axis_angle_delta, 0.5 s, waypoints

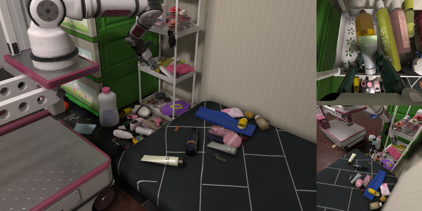R 1008 139 307, 55 0 -83, 0 -100 0, 34. Camera -72 -938 973, 62 59 -52, 69 -73 0

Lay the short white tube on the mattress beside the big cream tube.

position: -2.5 -0.4 4.6; rotation: 0.46 0.07 -0.89 0.7; gripper: 2.5
